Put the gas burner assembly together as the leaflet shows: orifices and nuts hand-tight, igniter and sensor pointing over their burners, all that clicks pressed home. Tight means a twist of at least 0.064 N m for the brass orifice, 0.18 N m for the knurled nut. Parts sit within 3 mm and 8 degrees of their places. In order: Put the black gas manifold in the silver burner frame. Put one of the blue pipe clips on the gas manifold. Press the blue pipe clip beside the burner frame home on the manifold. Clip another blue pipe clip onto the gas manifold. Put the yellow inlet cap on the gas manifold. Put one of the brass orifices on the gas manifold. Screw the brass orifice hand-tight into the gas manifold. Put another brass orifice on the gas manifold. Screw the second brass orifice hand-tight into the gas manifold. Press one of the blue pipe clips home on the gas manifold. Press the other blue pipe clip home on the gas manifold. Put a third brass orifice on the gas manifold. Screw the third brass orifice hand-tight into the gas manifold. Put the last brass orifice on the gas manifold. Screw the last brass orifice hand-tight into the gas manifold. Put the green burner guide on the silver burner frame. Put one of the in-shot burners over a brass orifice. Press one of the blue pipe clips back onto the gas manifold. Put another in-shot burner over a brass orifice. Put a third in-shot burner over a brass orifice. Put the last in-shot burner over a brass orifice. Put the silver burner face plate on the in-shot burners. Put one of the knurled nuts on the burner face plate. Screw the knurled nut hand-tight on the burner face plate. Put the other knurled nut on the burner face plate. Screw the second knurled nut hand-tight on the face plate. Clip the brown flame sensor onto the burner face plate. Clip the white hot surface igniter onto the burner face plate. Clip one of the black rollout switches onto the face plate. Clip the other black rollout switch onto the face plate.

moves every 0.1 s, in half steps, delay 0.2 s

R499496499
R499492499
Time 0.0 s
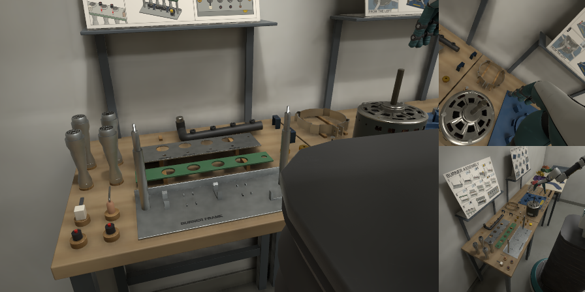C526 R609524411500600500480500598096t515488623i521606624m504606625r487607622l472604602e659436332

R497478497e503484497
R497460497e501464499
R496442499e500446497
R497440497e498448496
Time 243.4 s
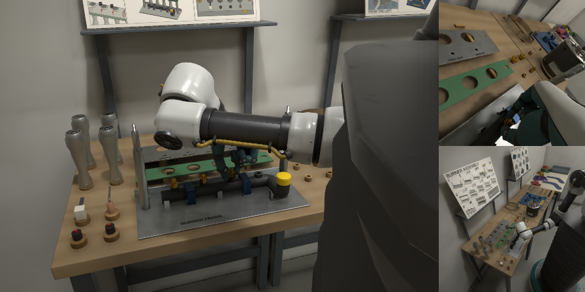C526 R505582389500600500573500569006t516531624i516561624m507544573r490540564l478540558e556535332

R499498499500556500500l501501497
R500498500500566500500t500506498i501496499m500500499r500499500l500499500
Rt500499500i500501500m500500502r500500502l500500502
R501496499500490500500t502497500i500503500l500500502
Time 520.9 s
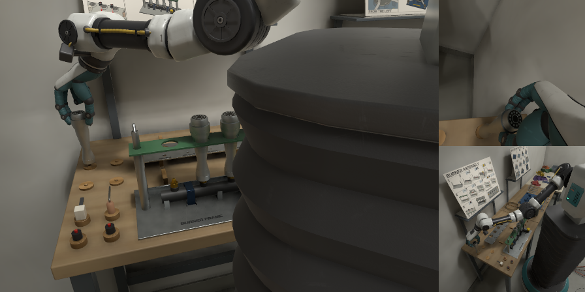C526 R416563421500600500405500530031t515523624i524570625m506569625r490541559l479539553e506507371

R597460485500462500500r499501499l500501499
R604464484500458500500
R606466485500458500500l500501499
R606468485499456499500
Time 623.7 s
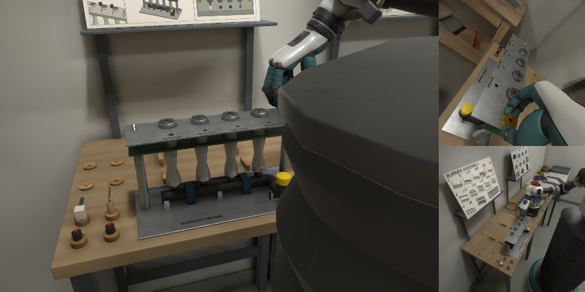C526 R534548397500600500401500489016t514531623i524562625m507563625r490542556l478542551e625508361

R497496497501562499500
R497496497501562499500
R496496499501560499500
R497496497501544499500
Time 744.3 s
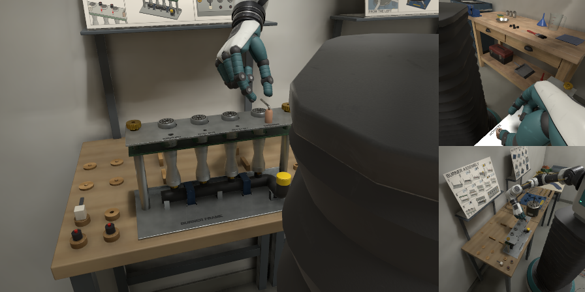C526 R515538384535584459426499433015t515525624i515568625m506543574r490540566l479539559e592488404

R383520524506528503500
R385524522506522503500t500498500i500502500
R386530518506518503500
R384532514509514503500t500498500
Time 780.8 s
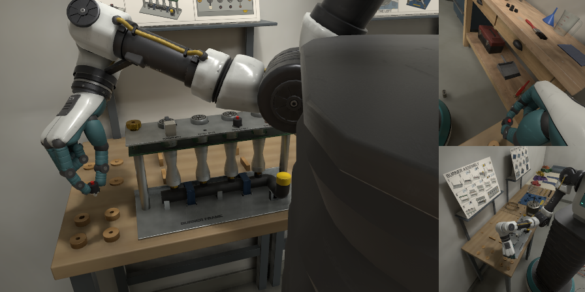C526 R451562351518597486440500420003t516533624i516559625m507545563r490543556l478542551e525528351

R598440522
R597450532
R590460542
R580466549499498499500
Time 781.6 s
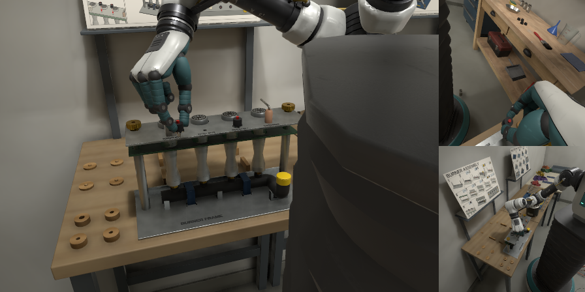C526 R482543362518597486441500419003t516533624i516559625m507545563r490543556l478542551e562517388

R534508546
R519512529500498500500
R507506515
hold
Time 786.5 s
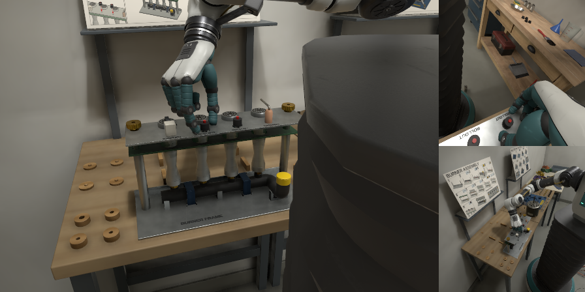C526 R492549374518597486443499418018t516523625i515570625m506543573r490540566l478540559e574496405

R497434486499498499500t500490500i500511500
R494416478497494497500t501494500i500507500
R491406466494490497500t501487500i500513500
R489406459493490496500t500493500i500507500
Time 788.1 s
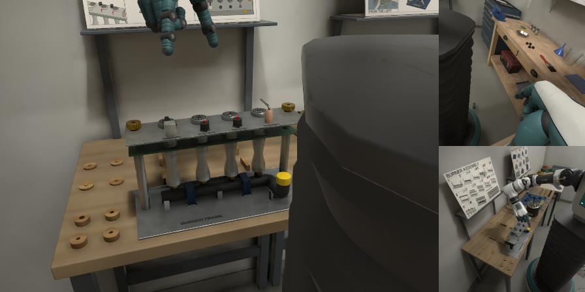C526 R490514362525595481452494412071t515488623i515606624m506544574r490540566l478540559e563484412

hold
hold
hold
hold
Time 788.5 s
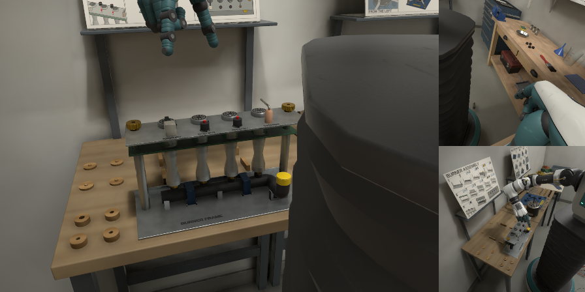C526 R490514362525595481452494412071t515488623i515606624m506544574r490540566l478540559e563484412

done
